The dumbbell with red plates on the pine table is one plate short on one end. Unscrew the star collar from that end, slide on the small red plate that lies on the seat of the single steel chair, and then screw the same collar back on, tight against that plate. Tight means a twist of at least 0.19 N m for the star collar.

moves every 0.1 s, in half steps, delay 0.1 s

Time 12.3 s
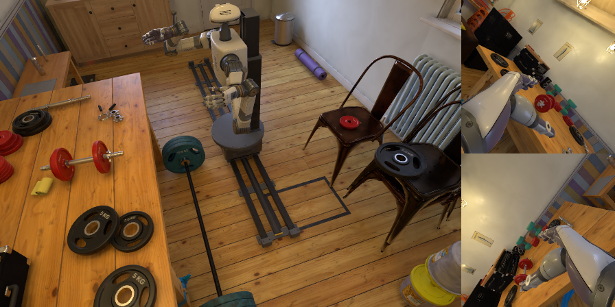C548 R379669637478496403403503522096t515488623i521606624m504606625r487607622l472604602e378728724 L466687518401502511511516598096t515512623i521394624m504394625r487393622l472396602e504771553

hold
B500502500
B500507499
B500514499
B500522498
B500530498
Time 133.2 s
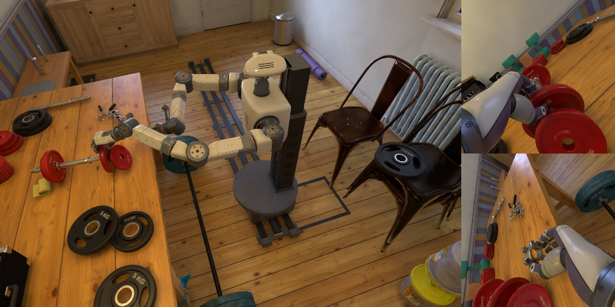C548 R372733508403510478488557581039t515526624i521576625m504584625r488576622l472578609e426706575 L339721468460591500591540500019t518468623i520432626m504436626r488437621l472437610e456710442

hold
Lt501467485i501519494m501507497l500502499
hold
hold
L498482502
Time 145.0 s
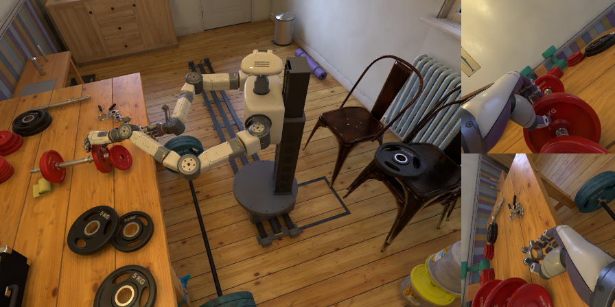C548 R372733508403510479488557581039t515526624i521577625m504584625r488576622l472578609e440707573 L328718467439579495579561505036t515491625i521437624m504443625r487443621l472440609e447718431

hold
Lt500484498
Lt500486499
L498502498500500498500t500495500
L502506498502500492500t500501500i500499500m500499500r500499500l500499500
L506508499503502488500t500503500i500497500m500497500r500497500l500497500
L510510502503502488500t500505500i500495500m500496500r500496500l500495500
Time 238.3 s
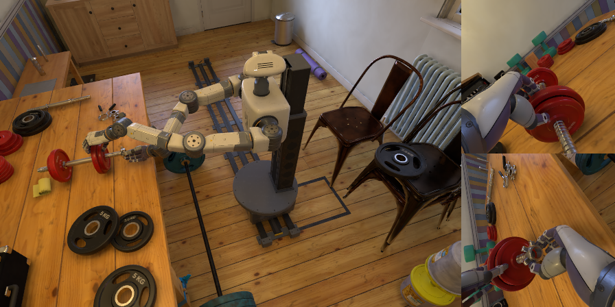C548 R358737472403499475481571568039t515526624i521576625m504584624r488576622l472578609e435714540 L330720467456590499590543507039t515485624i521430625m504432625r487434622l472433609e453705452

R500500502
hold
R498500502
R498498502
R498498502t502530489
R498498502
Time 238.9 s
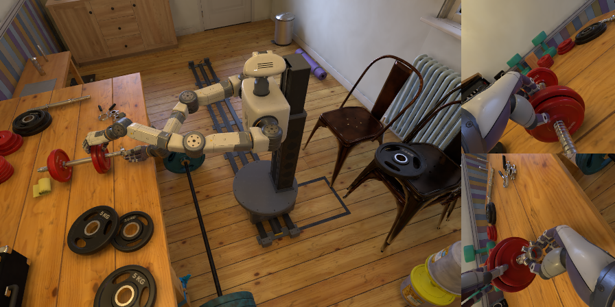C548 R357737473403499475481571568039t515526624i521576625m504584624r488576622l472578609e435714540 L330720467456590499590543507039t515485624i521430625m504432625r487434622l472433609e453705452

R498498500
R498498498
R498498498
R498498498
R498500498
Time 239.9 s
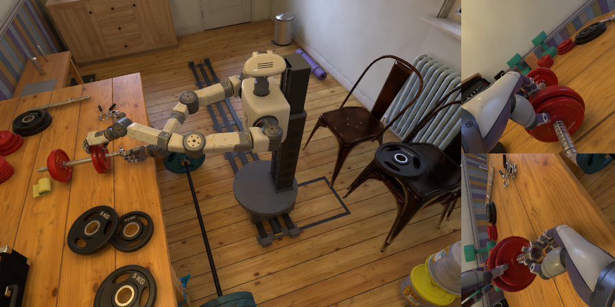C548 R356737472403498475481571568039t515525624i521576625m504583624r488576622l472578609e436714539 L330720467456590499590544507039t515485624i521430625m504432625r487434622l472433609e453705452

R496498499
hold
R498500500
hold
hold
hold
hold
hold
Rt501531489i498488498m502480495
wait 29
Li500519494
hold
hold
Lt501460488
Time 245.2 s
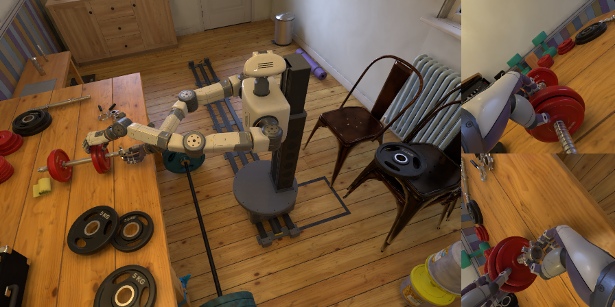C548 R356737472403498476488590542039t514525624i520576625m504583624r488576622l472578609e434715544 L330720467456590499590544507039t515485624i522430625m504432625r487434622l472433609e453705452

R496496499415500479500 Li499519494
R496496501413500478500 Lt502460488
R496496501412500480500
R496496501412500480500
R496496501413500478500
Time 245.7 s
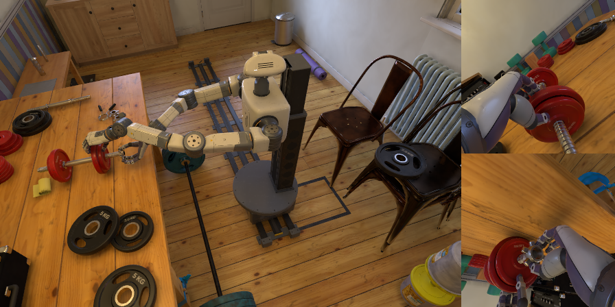C548 R356736472403499477506595471039t514525624i520576625m504583624r488576622l472578609e430724560 L330720467456590499590544507039t516485624i521430625m504433625r487434622l472433609e453705452

R495496503413498478500t503532488i499489498
R497496503414498481500 Lr501508497
R497496503424500483500
R497496503441500487500
R502496502465500492500 Lr501507497
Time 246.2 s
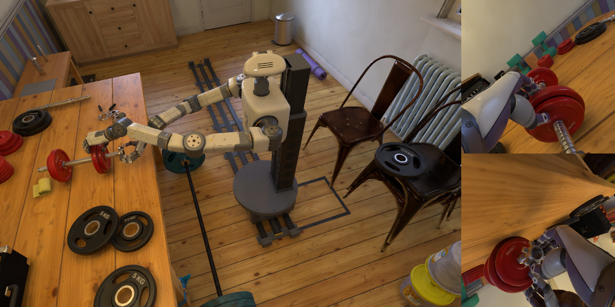C548 R355736473403500477519553417039t514526624i521576625m504584624r488576622l472578609e433741571 L330720467456590499590543507039t516485624i521430625m504433625r487434622l472433609e453705452

R507496504 Lt501460488
Lr501507498
Rt504531488i498488498 Lr500506498
hold
hold
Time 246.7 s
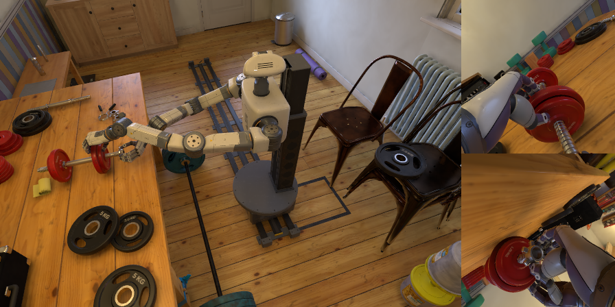C548 R355735474403500477520544412039t514526624i521576625m504584625r488576622l472578609e435745573 L330720467457590499590543507039t516485624i521430625m504433625r488434622l472433609e453705452

Lr501507498
hold
hold
hold
hold
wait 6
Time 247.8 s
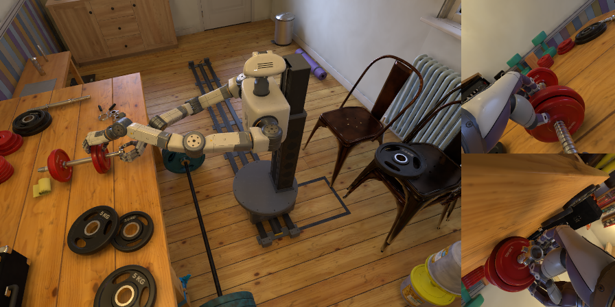C548 R356735474403500477520544412039t515526624i521576625m504584625r488576622l472578609e435745573 L330720467457590499590543507039t516485624i521430625m504433625r488434622l472433609e453705452

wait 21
Rt501529490i499488498m501483497
R502500500t500514496i499494499m500490498
Rt500499500i500501500m501500500
Rt500498500i500502500m501502500r500503500l500503500
Rt500496500i500504500m501504500r500505500l500505500
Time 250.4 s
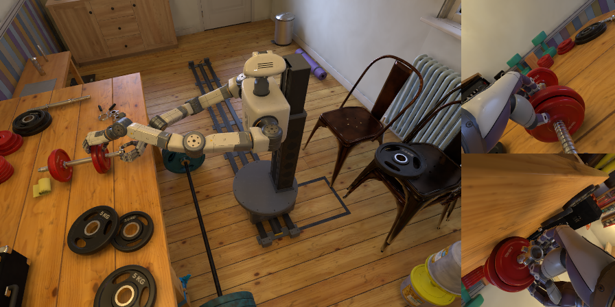C548 R356735474403500477520544412042t516524624i521577625m504585625r488576622l472578609e435746573 L330720467457590499590543507039t516485624i521430625m504433625r488434622l472433609e453705452

Rt500483500i500512500m500511500r500512500l500511500
Rt500467499i499526499m500523499r500519500l500517496
Rt500467498i500524499m500518500r500522500l501517494
Rt500479498i500513499m500509500r500516499l501511495
Rt500493499i500504500r500509499
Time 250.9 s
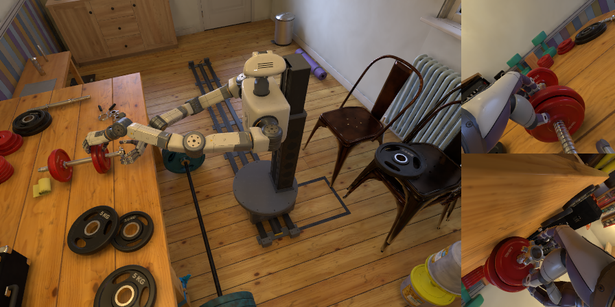C548 R356735474403500477520544412096t516491624i521605624m504607625r488600622l473597606e435746573 L330720467457590499590543507039t516485624i521430625m504433625r488434622l472433609e453705452

Rr500505499l499506497
hold
hold
hold
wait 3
R506498501
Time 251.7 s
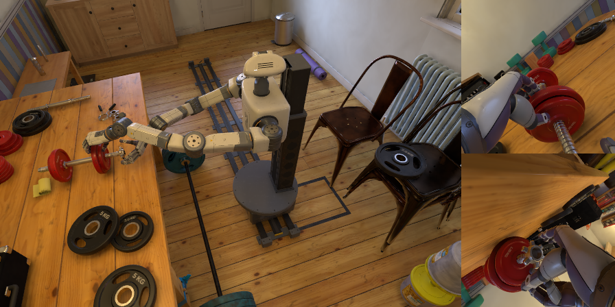C548 R356735474403500477520544412096t516488623i521605625m504606625r488607621l472604602e435746573 L331720467457590499590543507039t516485624i521430625m504433625r488434622l472433609e453705452

R514498503
R519500506
R521500505
R520504500506498499500
R520506494515496499500
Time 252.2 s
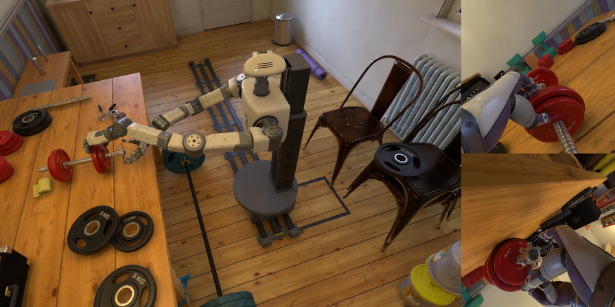C548 R360735474403500477521544413096t516488623i521605625m504606625r488607621l472604602e435747575 L331720467457590499590543507039t516485624i521430625m504433625r488434622l472433609e453705452

R518510484516494493500
R519512471512492484500
R519514459501490476500
R519514451491490469500
R520516449485490466500
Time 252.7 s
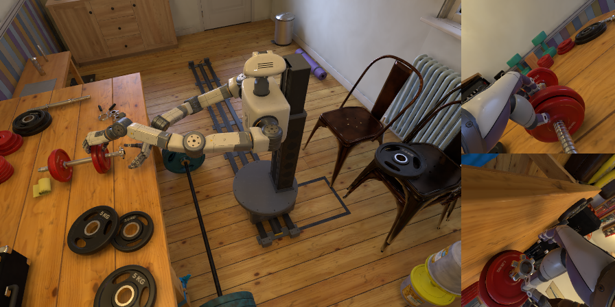C548 R364739468405513471532547418096t516488623i521605625m504606625r488607621l472604602e434743572 L331720467457590499590543507039t516485624i521430625m504433625r488434622l472433609e453705452

R520514449484490464500
R519516451483490465500
R515514452485490468500
R507512461487492475500
R496504472492496482500
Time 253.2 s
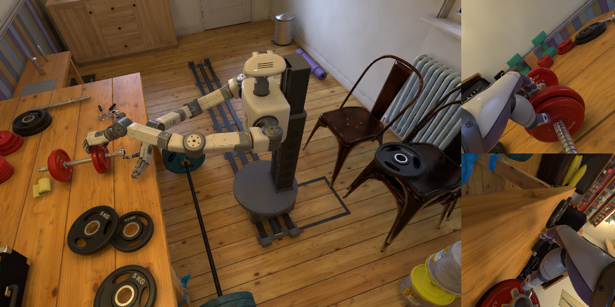C548 R369744455415536460549524416096t516488623i521605625m504606625r488607621l472604602e434742562 L331720467457590499590543507039t516485624i521430625m504433625r488434622l472433609e453705452

R487502485496498491500
R481500492
R480494506
R485484521
R490464526500496500500
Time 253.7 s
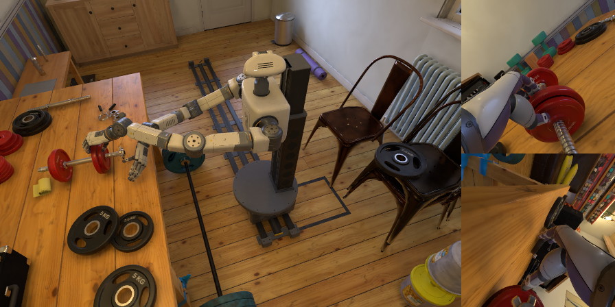C548 R365744452418539458552519417096t516488623i521605625m504606625r488607621l472604602e435739556 L331720467457590499590543507039t516485624i521430625m504433625r488434622l472433609e453705452

R498440518500490500500
R498432526500484500500t498499499
R492444556500482500500t496496498
R485482577500482500500 Lt501460488
R485522577500484500500t498494498
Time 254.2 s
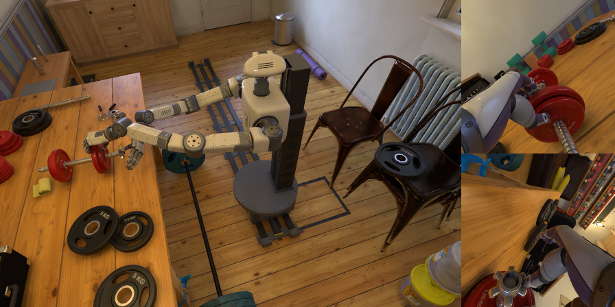C548 R364732461424540449561518423096t515492624i521605625m504606625r488607621l472604602e432734561 L330720467457590499590543507039t516485624i521430625m504433625r488434622l472433609e453705452

R493558548502484500500t500494498
R501572513500484500500
R515562499500488500500t503497499
R527536506t504501500
R525484516500504500500t504503501
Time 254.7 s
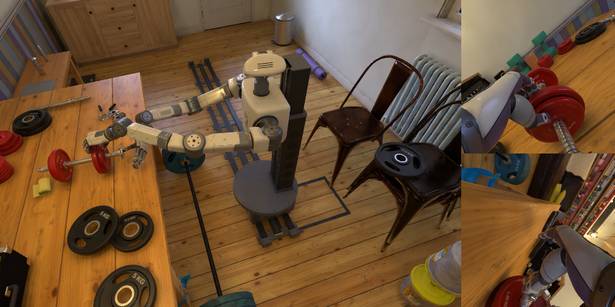C548 R364745469430539440570519431096t513484621i521605625m504606625r488607621l472604602e433741568 L330720467457590499590543507039t516485624i521430625m504433625r488434622l472433609e453705452

R513432513500512500500t503506502e488470524
R507410477500518500500t501503502
R512432427500520500500
R517484397500520500500t499500500
R513534398500520500500t499500500
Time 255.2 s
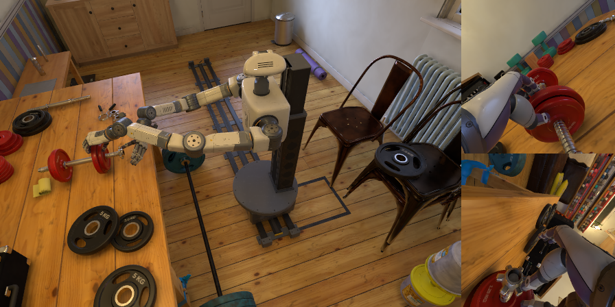C548 R368731462423539449561519423096t516488623i521605625m504606625r488607621l472604602e432736568 L331720467457590499590543507039t516485624i521430625m504433625r488434622l472433609e453705451

R497566434500516500500
R476576470500512500500
R468550507500508500500
R478514526
R492468527500496502500
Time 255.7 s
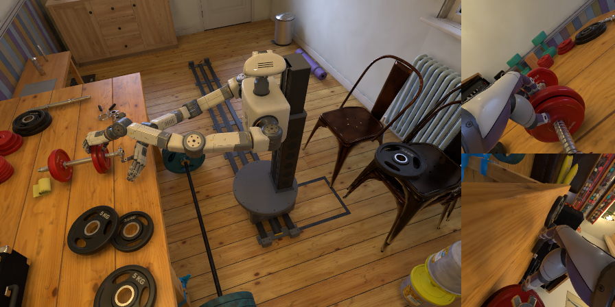C548 R364744452418540458552519417096t515488623i521605625m504606625r488607621l472604602e434738556 L330720467457590499590543507039t516485624i521430625m504433625r488434622l472433609e453705451

R500438516500490502500
R499430524500484500500
R492442554500482500500
R485480575500482500500t497496499
R484522578500484500500
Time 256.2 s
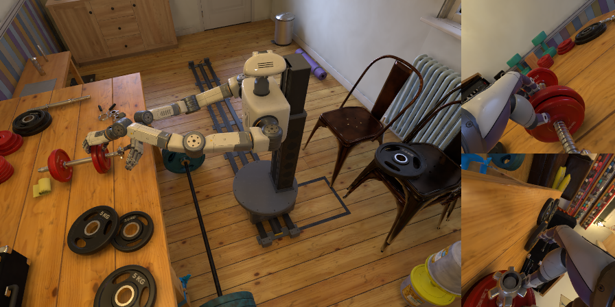C548 R363732461423539449561519423096t515491624i521605625m504606625r488607621l472604602e432733560 L331720467457590499590543507039t516485624i521430625m504433625r488434622l472433609e453705452

R491558549500484500500t500496498
R500574516500484500500t502496499
R515562499500486498500
R527538506500494498500t505502501
R526484514500504500500t504504502
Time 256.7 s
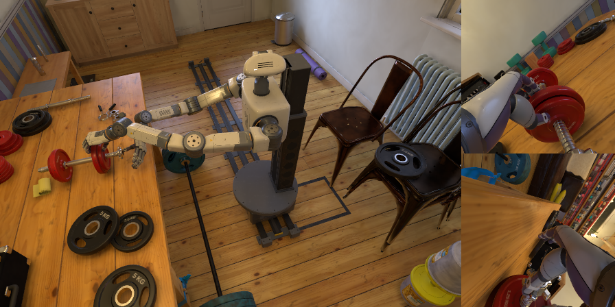C548 R363745468430540440570519431096t513483621i521605625m504606625r488607621l472604602e433740567 L330720467457590499590543507039t516485624i521430625m504433625r488434622l472433609e453705451

R513432515500514500500t503505502e488476526
R507410479500518500500t500503501e482450496
R512432429500520500500
R517484397500520500500
R513534396500520500500
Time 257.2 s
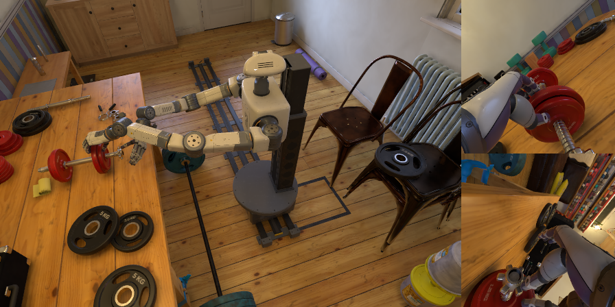C548 R367731462423540449561519423096t516488623i521605625m504606625r488607621l472604602e431735567 L331720467457590499590543507039t516485624i521430625m504433625r488434622l472433609e453705452

R497568432500516500500
R476576470500512500500
R470558497
R483530504500504500500
R498506502
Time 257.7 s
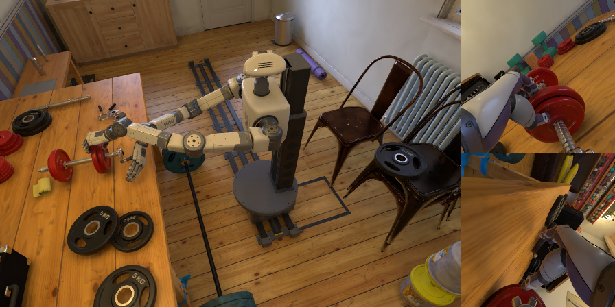C548 R363745451419540458552519417096t516488623i521605625m504606625r488607621l472604602e434737555 L330720467457590499590543507039t516485624i521430625m504433625r488434622l472433609e453705452

hold
hold
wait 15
R500498502
R497490514500500502500
R492476525500498502500
